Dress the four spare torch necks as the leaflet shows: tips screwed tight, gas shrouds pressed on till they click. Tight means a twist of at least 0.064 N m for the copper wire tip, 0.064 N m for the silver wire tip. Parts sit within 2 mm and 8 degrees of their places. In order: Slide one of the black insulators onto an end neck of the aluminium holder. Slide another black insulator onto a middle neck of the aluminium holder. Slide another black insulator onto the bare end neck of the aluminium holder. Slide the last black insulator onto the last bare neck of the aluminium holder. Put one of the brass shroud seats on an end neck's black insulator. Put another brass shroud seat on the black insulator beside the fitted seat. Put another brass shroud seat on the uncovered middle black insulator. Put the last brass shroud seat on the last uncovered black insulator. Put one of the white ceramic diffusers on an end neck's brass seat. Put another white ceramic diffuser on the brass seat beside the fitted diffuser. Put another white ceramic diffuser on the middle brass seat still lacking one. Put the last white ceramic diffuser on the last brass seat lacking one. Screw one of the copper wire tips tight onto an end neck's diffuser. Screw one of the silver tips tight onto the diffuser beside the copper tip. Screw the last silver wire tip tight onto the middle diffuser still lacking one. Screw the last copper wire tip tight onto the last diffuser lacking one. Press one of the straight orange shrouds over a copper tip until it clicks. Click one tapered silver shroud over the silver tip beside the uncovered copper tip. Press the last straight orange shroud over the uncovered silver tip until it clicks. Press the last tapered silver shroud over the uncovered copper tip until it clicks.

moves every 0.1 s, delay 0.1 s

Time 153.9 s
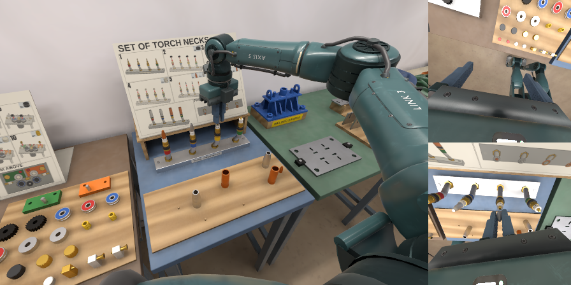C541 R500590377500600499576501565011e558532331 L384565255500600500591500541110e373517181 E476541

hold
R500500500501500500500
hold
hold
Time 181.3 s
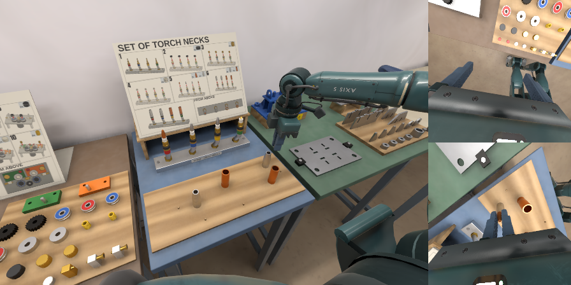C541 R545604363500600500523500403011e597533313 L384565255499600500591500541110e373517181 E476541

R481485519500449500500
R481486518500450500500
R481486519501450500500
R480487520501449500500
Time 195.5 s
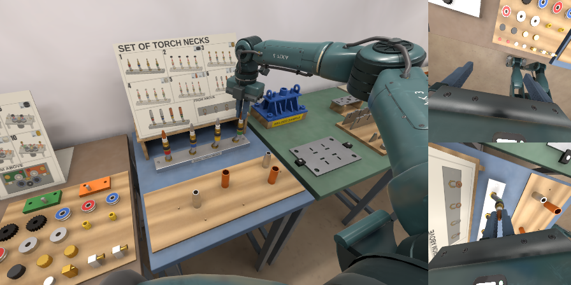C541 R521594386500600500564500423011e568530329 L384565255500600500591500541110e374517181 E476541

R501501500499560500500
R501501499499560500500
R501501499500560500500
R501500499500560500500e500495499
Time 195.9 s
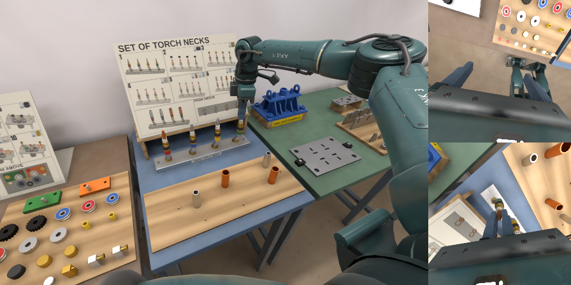C541 R520594386500600500492500400011e568529329 L384565255500600500591500541110e373517181 E476541

R501500499499560500500
R501500498499560500500
R501500498499560500500
R501500498499560500500e499495499
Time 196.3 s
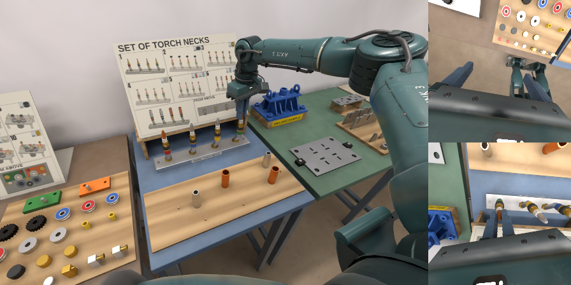C541 R521594386500600500411500454011e567528328 L384565255500600500591500541110e373517181 E476541

R501500498499560500500
R500500498499560500500
R500500498500560501500
R500500498500560501500e499493499
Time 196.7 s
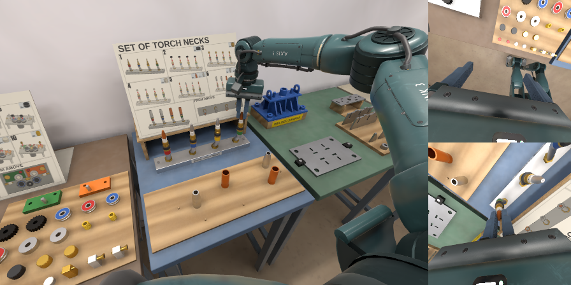C541 R521594386500600500408500540011e567526328 L384565255500600500591500541110e373517181 E476541

R500500499499560501500
R500500499499560500500
R499500499500560500500
R499500499500559501500
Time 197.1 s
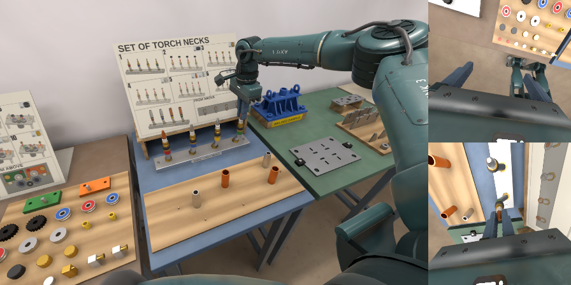C541 R521594386500600500464500593011e566524328 L384565255500600500591500541110e373517181 E476541

R499500500500559501500
R499500500500555501500
R500500500500535501500
hold
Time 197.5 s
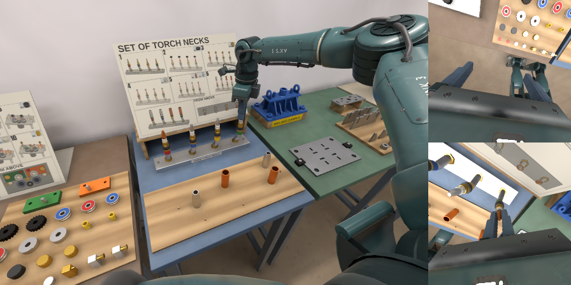C541 R521594386500600500553500585011e565522328 L384565255500600500591500541110e373517181 E476541

R500500501500502500500
hold
hold
R500500501500476500515e499499500
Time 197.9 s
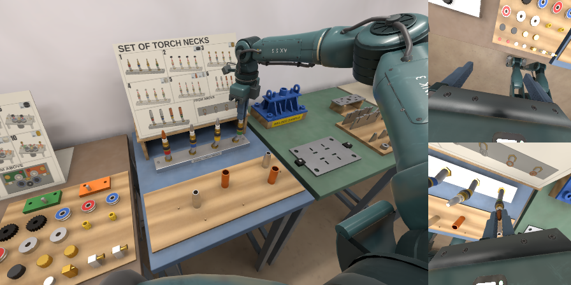C541 R521594386500600499558500582011e565522328 L384565255500600500591500541110e373517181 E476541

R500500500500453500509
R499500500500445500500
R500500500500445500500
R500500500500445500500
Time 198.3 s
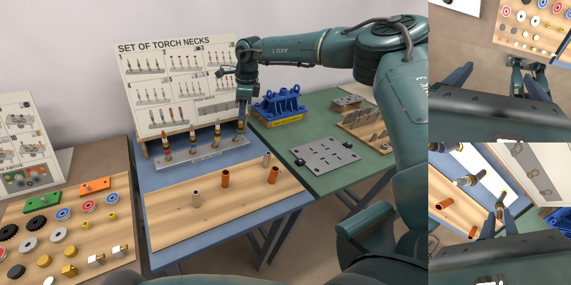C541 R520594386500600499495501600020e566524328 L384565255500600500591500541110e373517181 E476541

R500500500500445500500
R500501500500445500500
R501500500501445500500e501501501
R500500500501445500500
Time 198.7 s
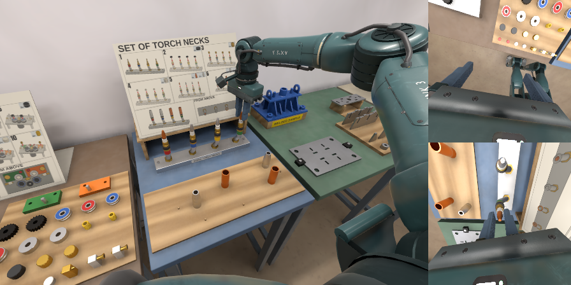C541 R521594386500600499423500564020e567526328 L384565255500600500591500541110e373517181 E476541

R500500499500445499500
R500501499500445499500
R500500500500445500500
R500500500500445500500
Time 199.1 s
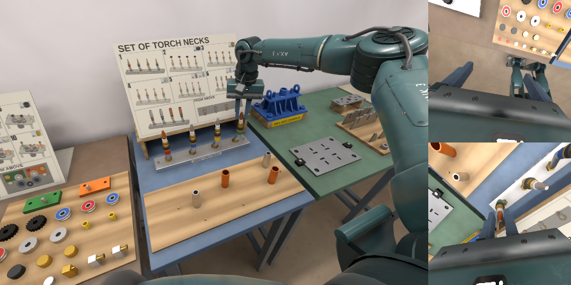C541 R521594386500600499401500486020e567527328 L384565255500600500591500541110e373517181 E476541

R500500500500444500500
R500500500500444500500e500500500
R500500500500445500500
R500500500500445500500
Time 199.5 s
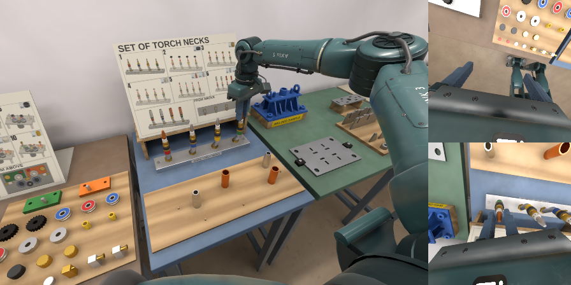C541 R521594386500600499444500417020e567528329 L384565255500600500591500541110e373517181 E476541

R501501500500445500500
R500500500500445500500
R500500499500449500500
R500500500500468500500
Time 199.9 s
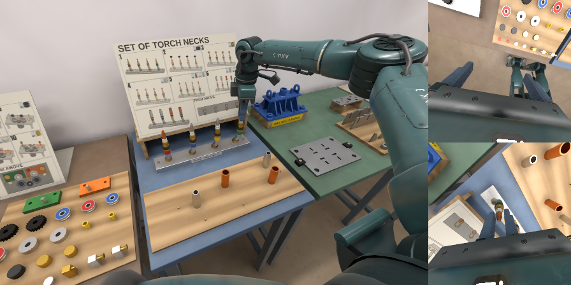C541 R521594386500600499523499403020e568530329 L384565255500600500591500541110e373517181 E476541

R500500500500488500500
hold
R500500500500501500480
R500500500500501500500
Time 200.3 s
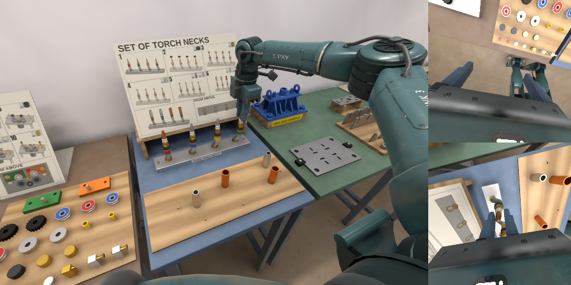C541 R521594386500600499541499409020e568530329 L384565255500600500591500541110e373517181 E476541

hold
hold
R500500499500504500500
R500500499499523500500
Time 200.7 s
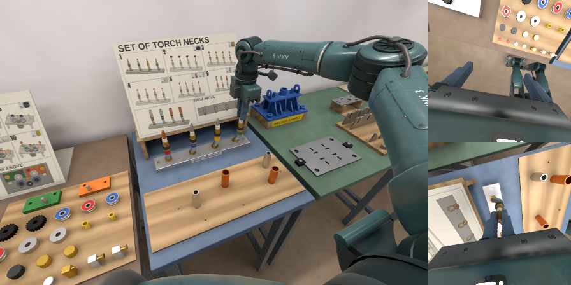C541 R521594386500600500540500408011e568530329 L384565255500600500591500541110e373517181 E476541

R500500499499544500500e499496499
R500500499500554500500
R500500499500555500500
R500500499499555500500
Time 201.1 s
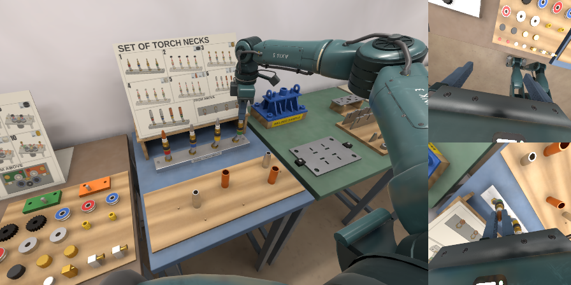C541 R521594386500600500488500401011e568529329 L384565255500600500591500541110e373517181 E476541

R500500499499555500500e498494499
R500500499500555500500
R500500499500555500500
R500499499500555501500
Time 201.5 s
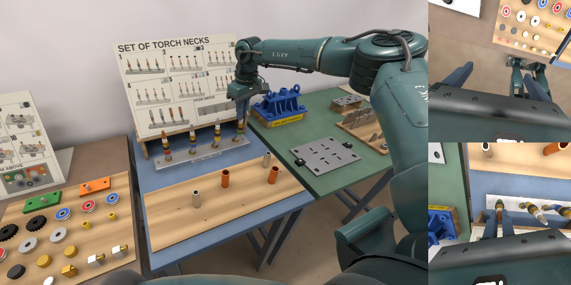C541 R521594386500600500418500442011e567527329 L384565255500600500591500541110e373517181 E476541

R500499499500555501500
R500499499500555500500
R500499499499554500500
R500499499500548501500e498494500
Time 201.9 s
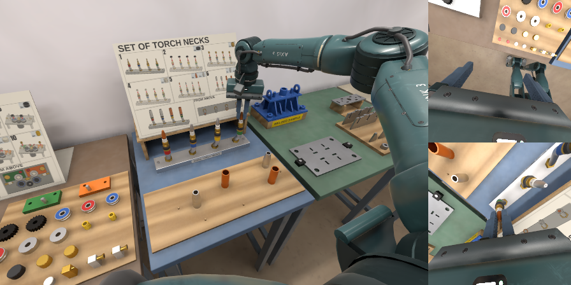C541 R521594386501600500405501531011e567526328 L384565255500600500591500541110e373517181 E476541

R500499499500541500500
R500499500500537500500
R500499500500537500500
R501499500500537501500
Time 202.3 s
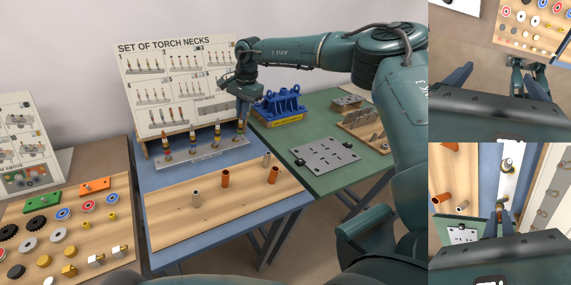C541 R521594386500600500441500581011e566525328 L384565255500600500591500541110e373517181 E476541

R501499500500537501500
R501499500500537500500
R501499500500537500500
R501499500500537500500
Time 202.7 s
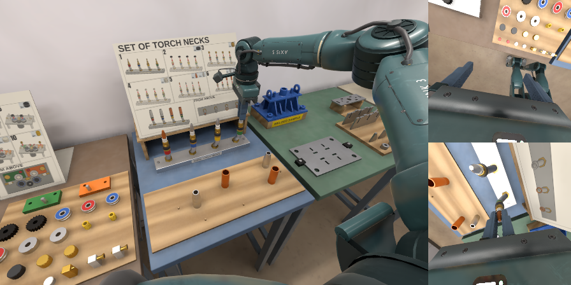C541 R521594386500600500493500600011e566524328 L384565255500600500591500541110e373517181 E476541

R500500500500498500500
hold
hold
hold
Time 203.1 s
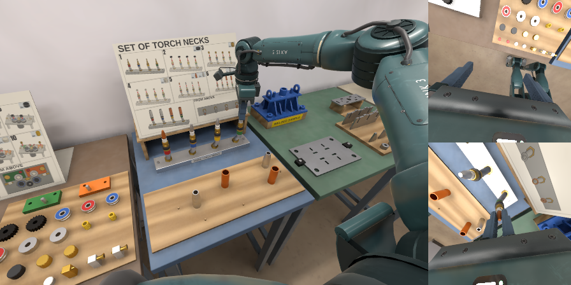C541 R521594386500600500498500600011e566524328 L384565255500600500591500541110e373517181 E476541

hold
R499500500500512500500
R499500500500523500500
R500500500500527500500
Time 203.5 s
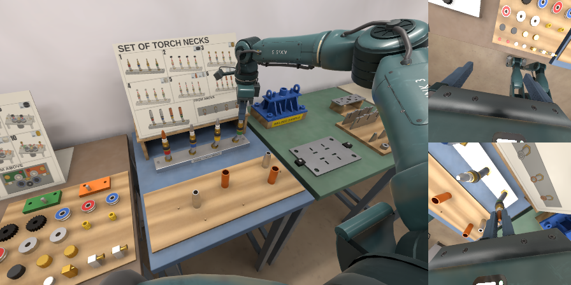C541 R521594386500600500515500599011e566524328 L384565255500600500591500541110e373517181 E476541

R500500500500528500500
R500500500500528500500
R500500500500526500500
R500500500500517500500
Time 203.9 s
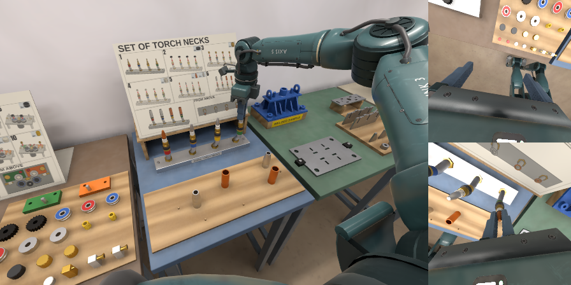C541 R521594386500600499553500585011e565523328 L384565255500600500591500541110e373517181 E476541

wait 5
R500501499
hold
hold
R500501499500500500514
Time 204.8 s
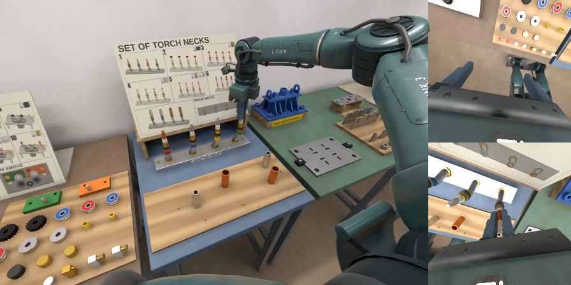C541 R521594386500600500557500582011e565523328 L384565255500600500591500541110e373517181 E476541

R500501499500500500511
hold
hold
R501494500
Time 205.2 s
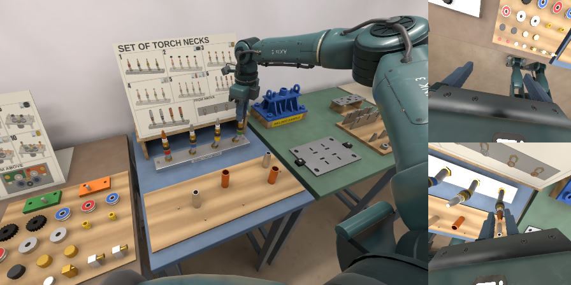C541 R521595386501600500557500582022e565523328 L384565255500600500591500541110e373517181 E476541

R501483499
R504479491500492500500
R511483480500478500500e524488489
R516492473499464500500e530492487
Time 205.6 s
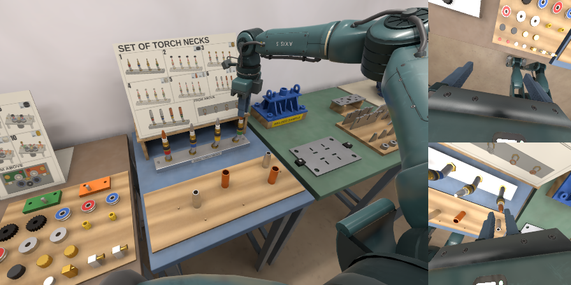C541 R523587382500600500544500590022e571519325 L384565255500600500591500541110e374517181 E476541

R516502473499456500500
R514509475500452500519
R512511476500450500500
R512512477499450500500
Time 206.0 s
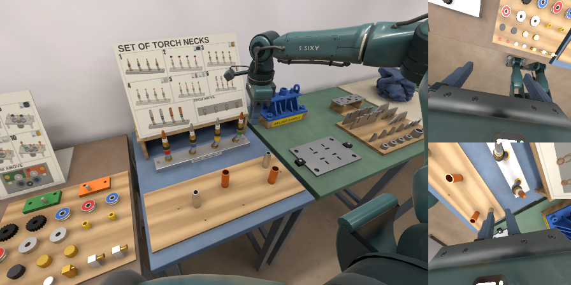C541 R529589370500600500474500597033e584521320 L384565255500600500591500541110e373517181 E476541

R512513479499451500500
R511513480500451500500e518507490
R511513479500451500500e517506490
R511513479500450500500e518509489
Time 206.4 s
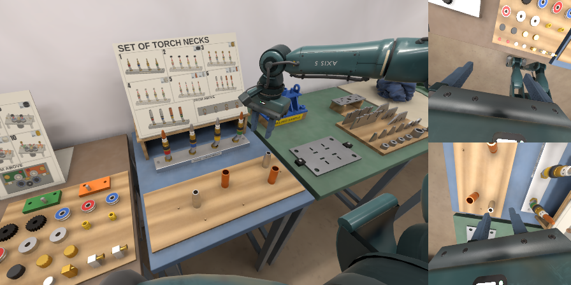C541 R534595361500600499416500554041e592525316 L384565255500600500591500541110e373517181 E476541

R511515479500450500500e517515490
R512516479500451500500e517517489
R512516479500451500500
R512517479500453500500
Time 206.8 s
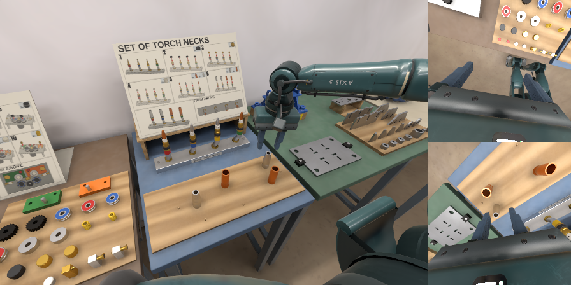C541 R539601352500600500402499481041e600531311 L384565255500600500591500541110e373517181 E476541

R511517479500457500500
R509516483500468500500
R507514488500484500500
R504510493500495500500
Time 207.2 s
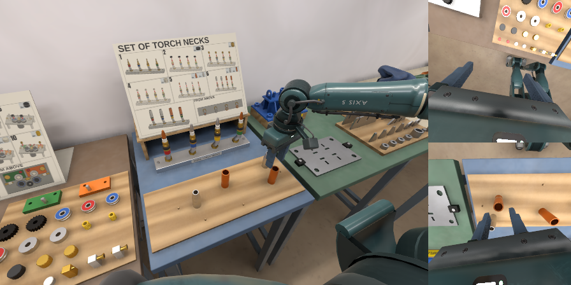C541 R543608344500600500421500439041e605535306 L384565255500600500591500541110e373517181 E476541

hold
hold
hold
R500517500
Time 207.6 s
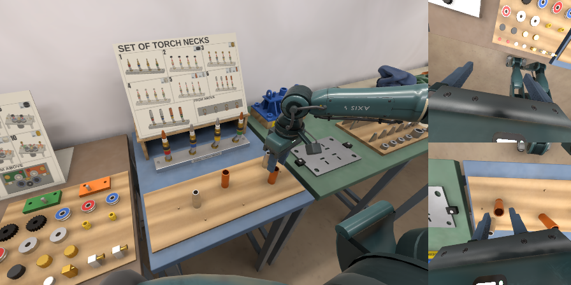C541 R543609343499600500421499438041e605536305 L384565255500600500591500541110e373517181 E476541

R501533500
R501533500
R500523500500500500500
R500512500
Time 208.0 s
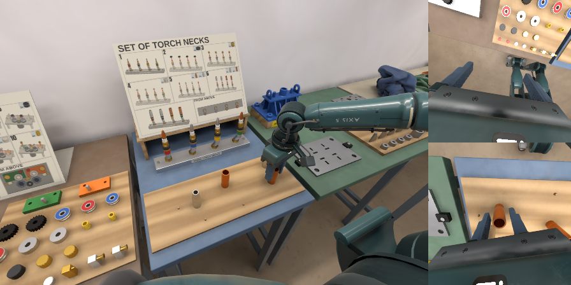C541 R544622343500600499421499438041e603538308 L384565255500600500591500541110e373517181 E476541

R500504500
hold
R500500500500500500474
hold
hold
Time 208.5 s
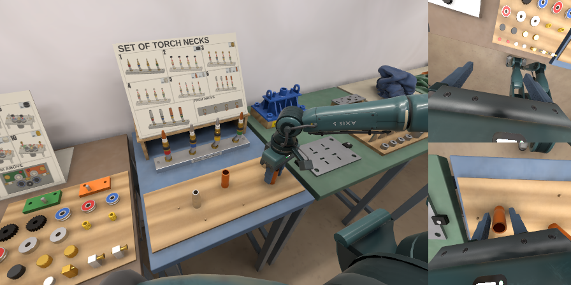C541 R544623343500600499421499438035e603538309 L384565255500600500591500541110e373517181 E476541

hold
hold
hold
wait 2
R499489502
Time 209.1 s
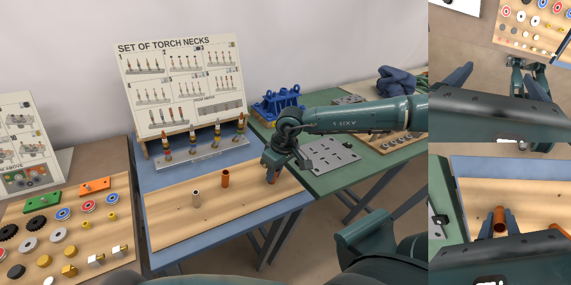C541 R544623343500600499421499438024e603538308 L384565255500600500591500541110e373517181 E476541

R497477505500497500500
R493469511500485500500
R490465516500470500500
R489467519500459500500
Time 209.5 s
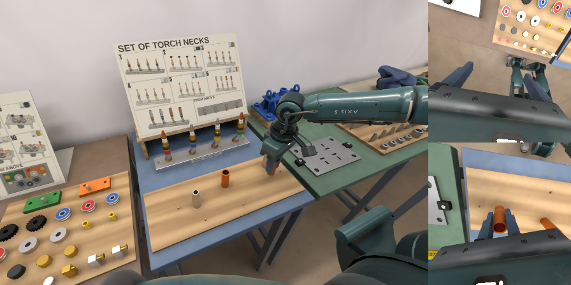C541 R541611348500600499438499422024e602535309 L384565255500600500591500541110e373517181 E476541

R489472521500453500500
R489476521500450500500
R489478521500450500500e486490511
R489479521501450500500e483489512
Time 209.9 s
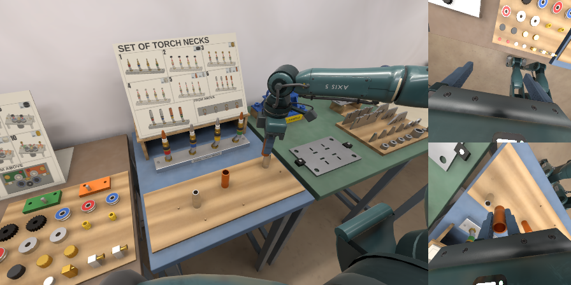C541 R536600357500600499506499400024e596532314 L384565255499600500591500541110e373517181 E476541

R488480521501450500500e484491511
R489481521500450500500e483493511
R489482522500450500500e482493511
R488483522501450500500e481494511
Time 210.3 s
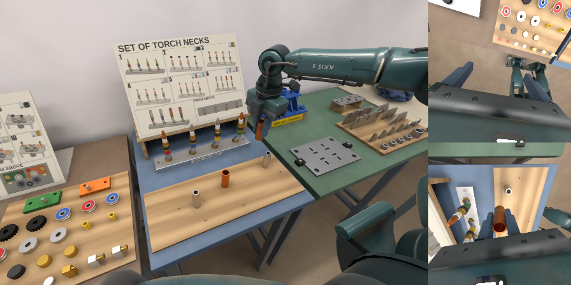C541 R531591367500600499573499431024e588528319 L384565255500600500591500541110e373517181 E476541

R487483523501450500500e478494512
R487483524500450500500
R486483526500450500500
R486484525501454500500
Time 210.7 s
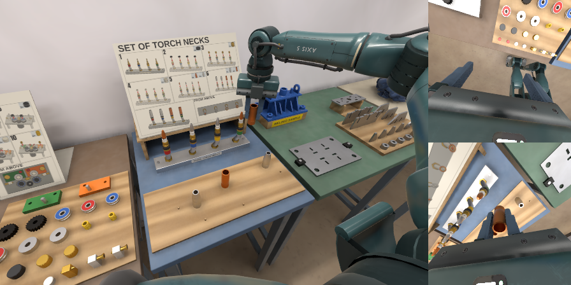C541 R526584377500600499600500500024e578526324 L384565255499600500591500541110e373517181 E476541

R487485523501461500500
R489490520501476500500
R492495514500490499500
R496498508
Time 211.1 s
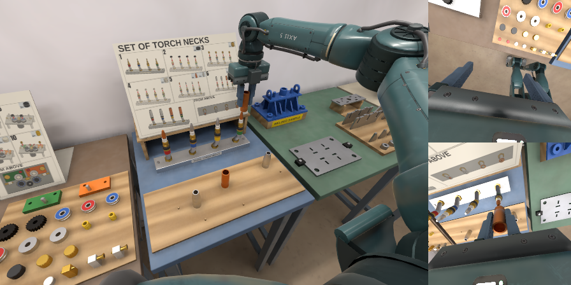C541 R521580386500600499593500537024e568526328 L384565255499600500591500541110e373517181 E476541

R499499502501499500500
R500499500
R500499500
R500501500
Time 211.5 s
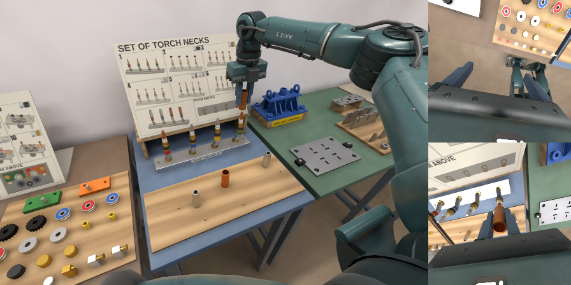C541 R521580387500600500592500538024e567526328 L384565255500600500591500541110e373517181 E476541

R500511500
R501522500
R501527500
R500526500
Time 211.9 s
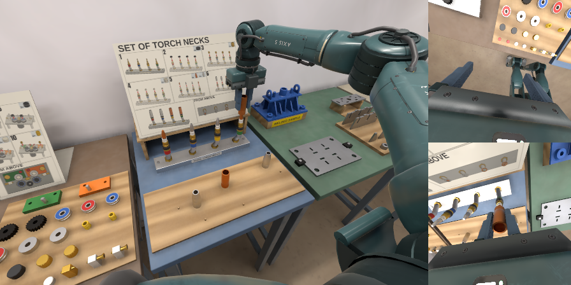C541 R521588387500600500592500538024e568529329 L384565255500600500591500541110e373517181 E476541

R500518499e499504502
R500511500
R499507500
R500507500
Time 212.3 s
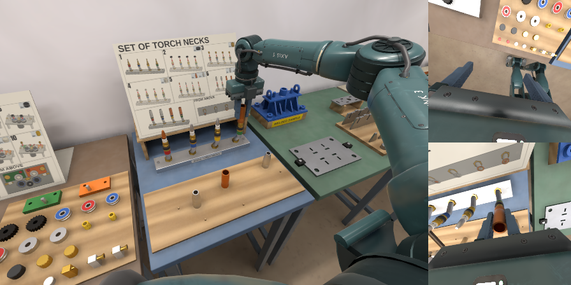C541 R521594386500600500592500538024e568531329 L384565255500600500591500541110e373517181 E476541

R500504500
hold
hold
R500504500
R500508500
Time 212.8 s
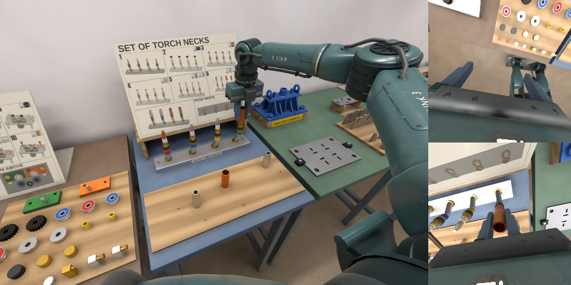C541 R521595386500600500592500538024e568532329 L384565255500600500591500541110e373517181 E476541

R500510500
R500508499
hold
hold
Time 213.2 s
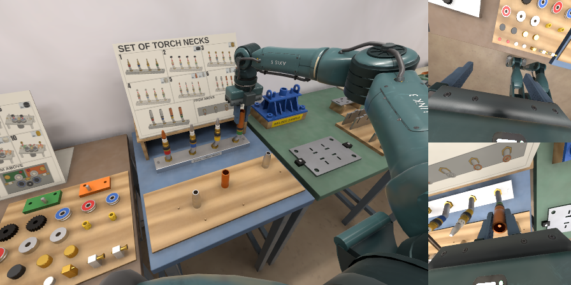C541 R521598386500600500592500538024e568533329 L384565255500600500591500541110e373517181 E476541

R500500500
R500498500
R500497500
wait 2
R500499500
hold
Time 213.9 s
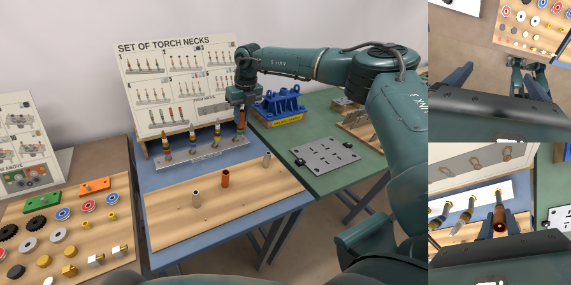C541 R521598386500600500592500538024e568533329 L384565255500600500591500541110e373517181 E476541

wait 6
R500500500500500500515
R500500500500500500511
hold
hold
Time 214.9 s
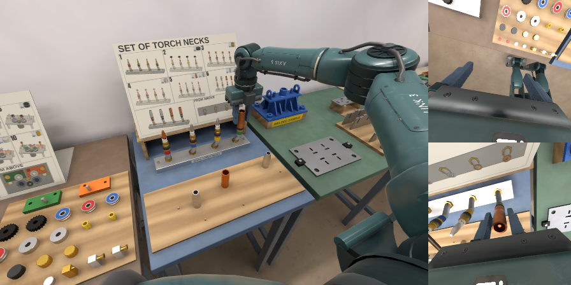C541 R521598386500600500592500538035e568533329 L384565255500600500591500541110e373517181 E476541

R500497500
R500486499
R501473499
R503461496
